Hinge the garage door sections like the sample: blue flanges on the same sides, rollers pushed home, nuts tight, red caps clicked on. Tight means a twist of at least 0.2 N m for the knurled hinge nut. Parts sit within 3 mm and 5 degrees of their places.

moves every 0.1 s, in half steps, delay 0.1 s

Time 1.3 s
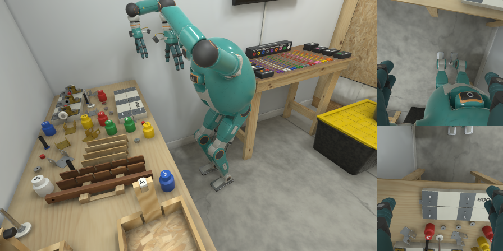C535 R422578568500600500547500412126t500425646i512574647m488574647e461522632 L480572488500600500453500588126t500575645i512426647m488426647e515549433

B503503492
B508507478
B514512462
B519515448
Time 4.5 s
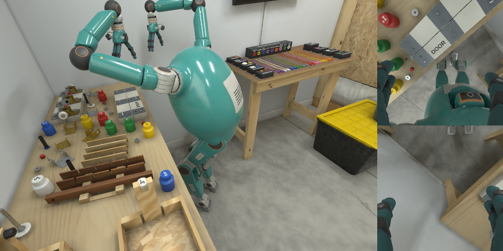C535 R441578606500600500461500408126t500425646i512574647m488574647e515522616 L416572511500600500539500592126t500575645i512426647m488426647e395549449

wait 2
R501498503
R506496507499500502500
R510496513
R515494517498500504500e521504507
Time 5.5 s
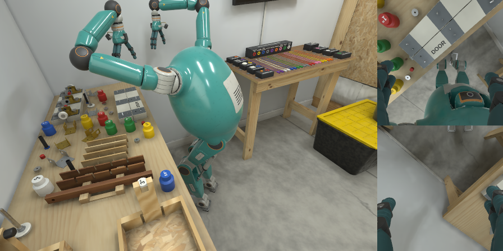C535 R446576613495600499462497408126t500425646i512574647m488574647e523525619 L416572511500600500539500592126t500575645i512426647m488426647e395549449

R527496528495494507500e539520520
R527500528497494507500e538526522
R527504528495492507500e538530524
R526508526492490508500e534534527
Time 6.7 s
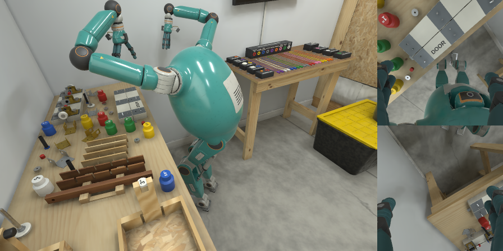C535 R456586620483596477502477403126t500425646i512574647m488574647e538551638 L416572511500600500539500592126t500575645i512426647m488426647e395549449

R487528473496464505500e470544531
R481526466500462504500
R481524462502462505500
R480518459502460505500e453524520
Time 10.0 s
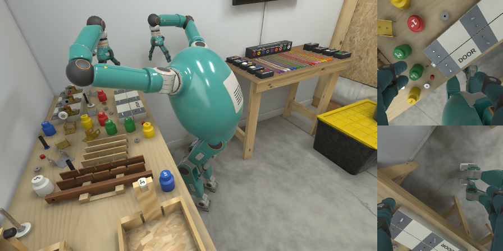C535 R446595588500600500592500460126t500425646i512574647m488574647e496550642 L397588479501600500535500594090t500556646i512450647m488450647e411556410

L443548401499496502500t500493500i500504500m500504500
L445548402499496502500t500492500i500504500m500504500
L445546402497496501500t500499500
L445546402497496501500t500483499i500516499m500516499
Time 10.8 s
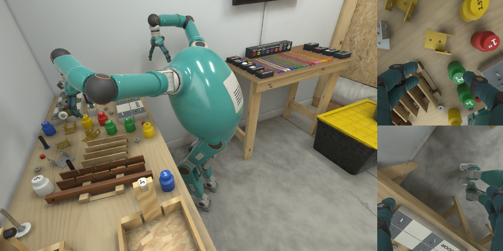C535 R446595588500600500592500460126t500425646i512574647m488574647e496550642 L375607439501600500529499596070t500545646i512458647m488457647e433559392

L447548403499496502500
L447548403497496501500
L447546407497496501500
L451544413499496502500
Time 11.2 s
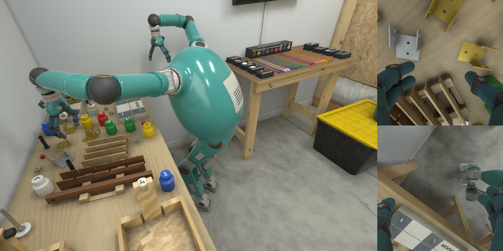C535 R446595588500600500592500460126t500425646i512574647m488574647e496550642 L363617418501600500526500597072t500545646i512456647m488456647e433560392

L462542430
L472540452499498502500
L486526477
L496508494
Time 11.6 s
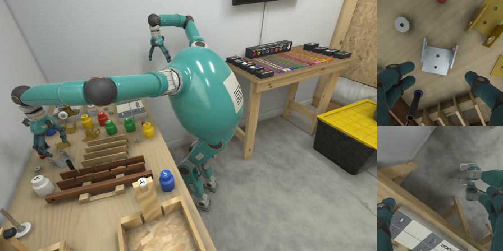C535 R446595588500600500592500460126t500425646i512574647m488574647e496550642 L355627404500600500524499597072t500545646i512456647m488456647e429562393

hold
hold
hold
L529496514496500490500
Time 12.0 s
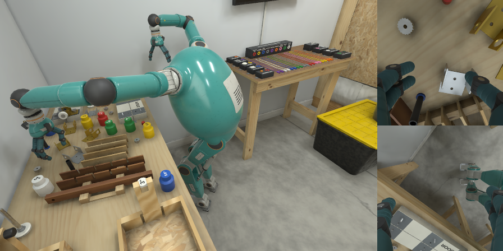C535 R446595588500600500592500460126t500425646i512574647m488574647e496550642 L355627404500600500524500597072t500545646i512456647m488456647e429561393

L556494527491500481500
L565494531489500478500
L558496528493498480500
L534498516496498488500
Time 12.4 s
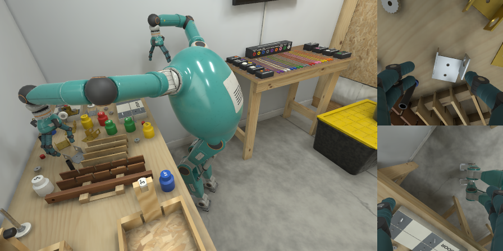C535 R446595589500600500592500460126t500425646i512574647m488574647e496550642 L367626409512599494524503597072t500545646i512456647m488456647e431560393

L511500505
hold
hold
L502518501
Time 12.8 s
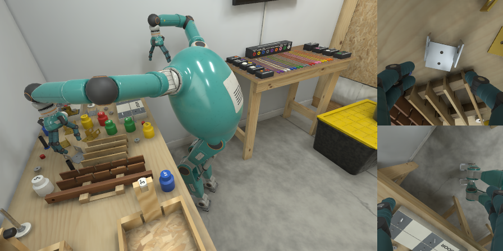C535 R446595588500600500592500460126t500425646i512574647m488574647e496550642 L370626410516599493523503597072t500545646i512456647m488456647e432560393

L502536501
L502540501
L502538501
L501534503
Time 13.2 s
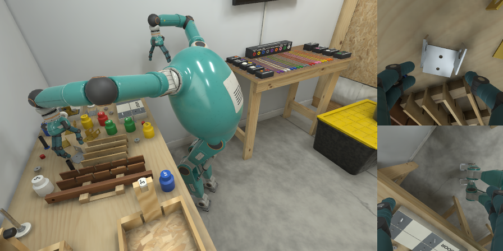C535 R446595588500600500592500460126t500425646i512574647m488574647e496550642 L370634410516598493523503597072t500545646i512456647m488456647e431561393

L499528502
L500518500
hold
hold
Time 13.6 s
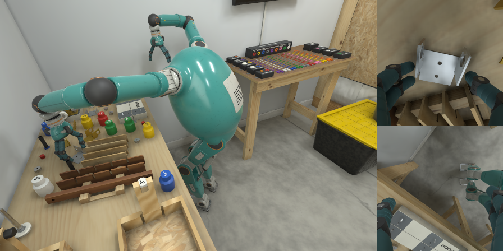C535 R446595588500600500592500460126t500425646i512574647m488574647e496550642 L370637411516598493523503597072t500545646i512456647m488456647e430561393

hold
Lt500492500i500508500m500508500
Lt500489500i500512500m500512500
Lt500488500i500512500m500512500
Lt500499500i500501500m500500499
Lt500496499i500502499m500501499
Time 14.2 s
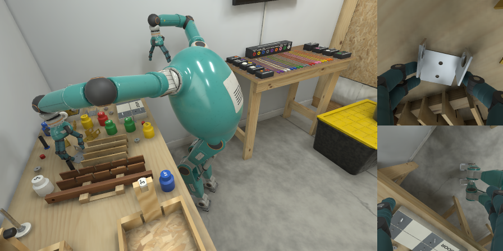C535 R446595588500600500592500460126t500425646i512574647m488574647e496550642 L370637411516598493523503597055t500536646i512463647m488466647e430561393

Lt500490497i500508498m500504498
Lt500485496i500512497m500510498
Lt500487497i500512498
L500478500t500484497i500518497m500510499
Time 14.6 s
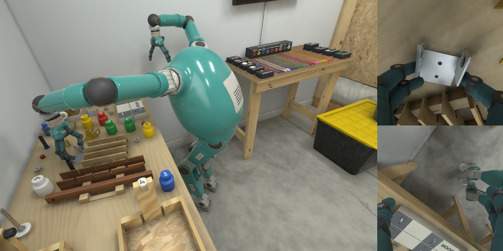C535 R446595588500600500592500460126t500425646i512574647m488574647e496550642 L370637411516598493523503597049t500533645i512462646m488473645e430561393

L500440500500496500500i500520497
L501404503500492500500m500506500
L503384508500486500500i500522497
L508382523500480500500i500522496m500502500
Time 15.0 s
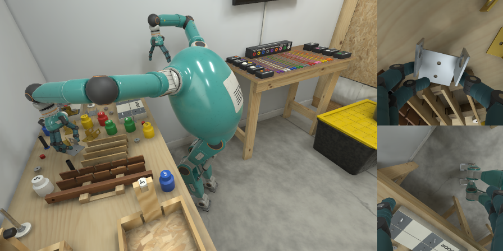C535 R446595588500600500592500460126t500425646i512574647m488574647e496550642 L371616412516599494516503599044t500532645i512461647m488479644e432559393

L515388547502480501500
L521424576502482501500
L527468602500480500500
L532502617501480498500
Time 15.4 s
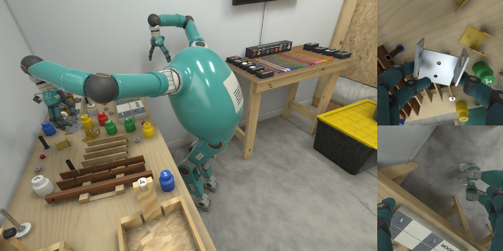C535 R446595588500600500592500460126t500425646i512574647m488574647e496550642 L376603430516599497501503600044t500532645i512461647m488480644e431559394

L535516620500480500500
L536520623500480500500
L536520623503480499500
L532520621503480499500e445514534
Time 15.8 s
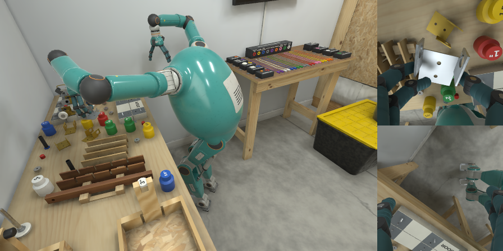C535 R446595588500600500592500460126t500425646i512574647m488574647e496550642 L383607452516599499489503599044t500532645i512461647m488480644e422562398

L534520622503480499500e439514542
L534518622502480501500e436514551
L535520620501478498500e434514560
L535520620501478498500e432516571
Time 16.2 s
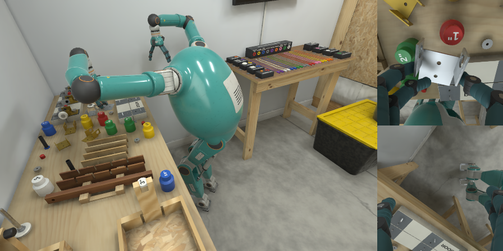C535 R446595588500600500592500460126t500425646i512574647m488574647e496550642 L390611479516599502474503596044t500532645i512461647m488480644e408565409

L535520620503480499500
L535518620502480501500
L535518620501480498500
L535518620501480498500
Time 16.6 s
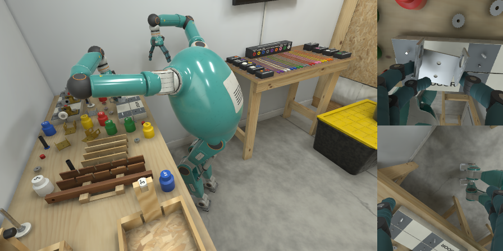C535 R446595588500600500592500460126t500425646i512574647m488574647e496550642 L398615505516599504460503592044t500532645i512461647m488480644e394569429

L533520615503480499500e463506601
L528524596503484499500
R500500500 L519530569502488501500
L512530539500492500500
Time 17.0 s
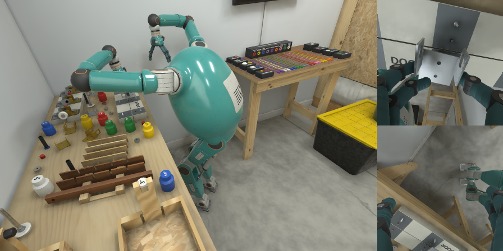C535 R446595589500600500592500460126t500425646i512574647m488574647e496550642 L404621526516598506450503586044t500532645i512461647m488480644e388571448

L503514514
L499502502
hold
hold
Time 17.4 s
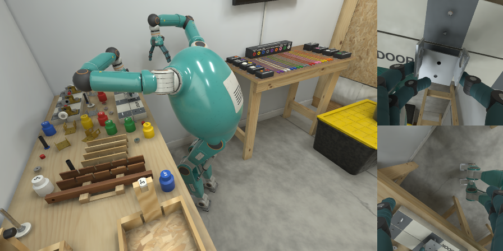C535 R446595588500600500592500460126t500425646i512574647m488574647e496550642 L405623527516598506448503585044t500532645i512461647m488480644e387572449

L500500500
L501502503496500498500
L501504503494500498500
L502506501
L500508500
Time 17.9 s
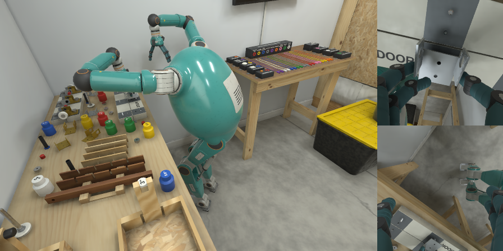C535 R446595589500600500592500460126t500425646i512574647m488574647e496550642 L405624528517598504448506585044t500532645i512461647m488480644e387573451

L498510499
L500510500
L500510500
L500510500
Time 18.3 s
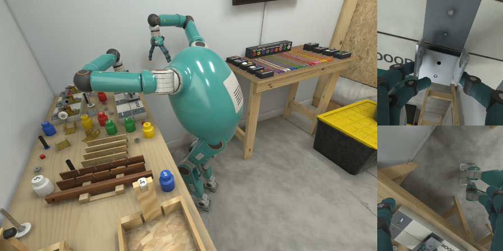C535 R446595589500600500592500460126t500425646i512574647m488574647e496550642 L405626528517598504448506585044t500532645i512461647m488480644e387574451

L500510500
L500510500
L500508500
L500506500
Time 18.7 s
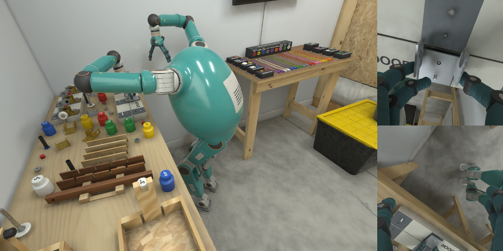C535 R446595589500600500592500460126t500425646i512574647m488574647e496550642 L405628528517598504448506585044t500532645i512461647m488480644e387575451

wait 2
Lt500490498i500517497
Lt500497500i500506500
Lt500501500i500499500m500499500
Lt500502500i500498500m500498500
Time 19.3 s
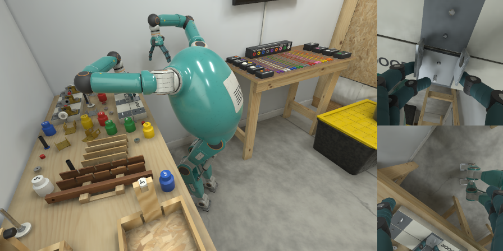C535 R446595589500600500592500460126t500425646i512574647m488574647e496550642 L405628528517598504448506585047t500534645i512459647m488479644e387575451

Lt500503500i500497500m500496500
Lt500504500i500496500m500495500
Lt500511500i500489500m500480502
Li500492500m500480502
Li500496499
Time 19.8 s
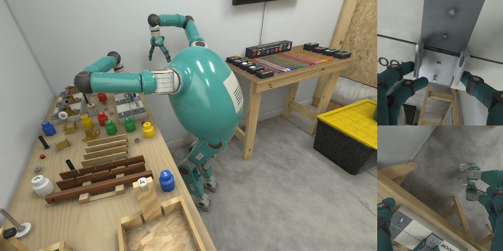C535 R446595589500600500592500460126t500425646i512574647m488574647e496550642 L405629528517598504448506585062t500540645i512453647m488469646e387575451

Li500503499m500492500
Li500505500m500496500
hold
L501494498i500502500
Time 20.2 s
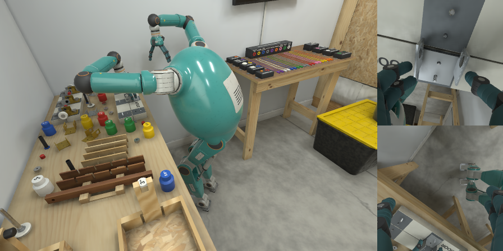C535 R446595589500600500592500460126t500425646i512574647m488574647e496550642 L405629528517598504448506585073t500545645i512454647m488457646e387575451

L499464497497496501500
L493434491497488501500
L475430462495470502500
L454446429493454501500
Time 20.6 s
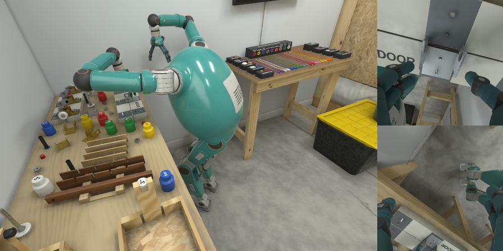C535 R446595589500600500592500460126t500425646i512574647m488574647e496550642 L404619526516599504443506582072t500545645i512455647m488456647e388569448

L440472410490446503500
L434492402490444503500
L434504402490446503500e537486416
L433504401490446503500
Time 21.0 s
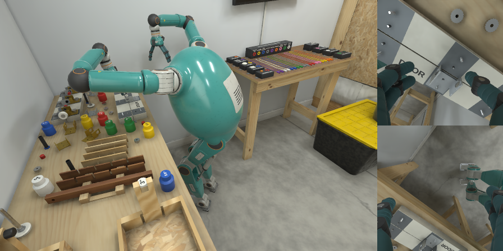C535 R446595588500600500592500460126t500425646i512574647m488574647e496550642 L391614507513599503415510552073t500545645i512455647m488456647e395566429

L433502401492444503500
L435504400492446503500
L433504399492446503500
L433504401494446504500
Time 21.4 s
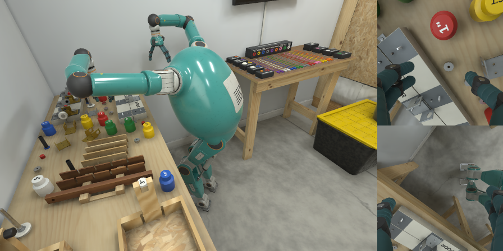C535 R446595588500600500592500460126t500425646i512574647m488574647e496550642 L376615485510599502401510513073t500545645i512455647m488456647e403565415

L433504401493444506500
L435504400494444504500
L433504399494444504500
L434504402494446504500
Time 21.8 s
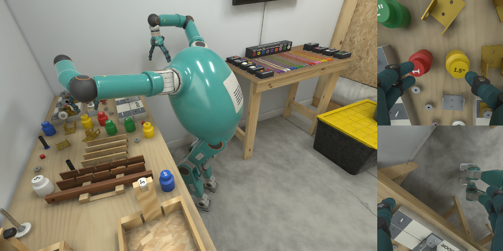C535 R446595589500600500592500460126t500425646i512574647m488574647e496550642 L361616463507600502404507471073t500545645i512455647m488456647e409565408

L434504402496446505500
L434506402496444505500
L438512408496448505500e503500499
L445522419498452506500
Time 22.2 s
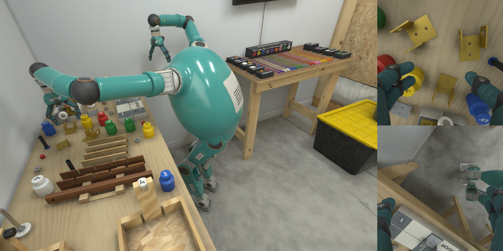C535 R446595588500600500592500460126t500425646i512574647m488574647e496550642 L345618440503600501427503432073t500545645i512455647m488456647e410566406

L461538443498460506500
L480550470497472503500
L492534488498486504500
L498512499499496502500
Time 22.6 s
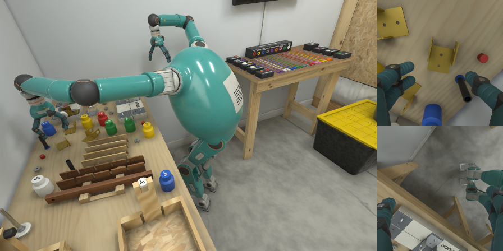C535 R446595588500600500592500460126t500425646i512574647m488574647e496550642 L340625432501600500444501417073t500545645i512455647m488456647e410568406

hold
hold
L500516500t500496500i500504500m500504500
L502532501499502502500i500503500m500503500
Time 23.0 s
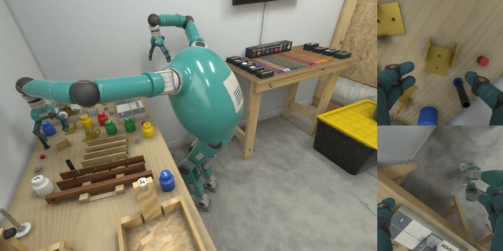C535 R446595589500600500592500460126t500425646i512574647m488574647e496550642 L340626432501600500444500417073t500545645i512455647m488456647e410568406

L501540503t500497500i500503500m500503500
L501536503t500495500i500504500m500504500
L501532503t500488499i500509499m500509499
L500528500t500501500i500501500m500501500
